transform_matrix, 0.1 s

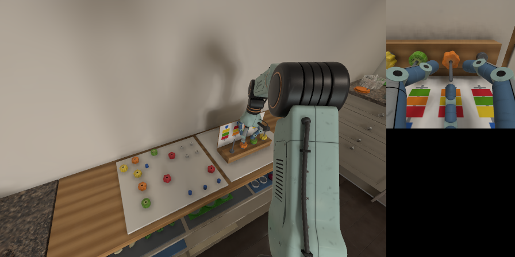R 452 -328 127, 0 0 -100, 51 86 0, 43, tips 0 -29 146, 26 14 146, -25 15 146. Base. Head -27 39. Camera 46 171 662, 69 -35 -63, -45 -89 0
matrix: -0.861 0.508 0.002 0.452 0.508 0.861 -0.001 -0.328 -0.002 0.000 -1.000 0.127; gripper: 0.043; thumb: 0.000 -0.029 0.146; index: 0.026 0.014 0.146; middle: -0.025 0.015 0.146
base: 0.000 0.000 0.000
head: -0.472 0.688

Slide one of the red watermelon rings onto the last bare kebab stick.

matrix: -0.861 0.508 0.000 0.451 0.508 0.861 0.001 -0.317 0.001 0.000 -1.000 0.172; thumb: 0.000 -0.030 0.146; index: 0.026 0.015 0.146; middle: -0.025 0.014 0.146
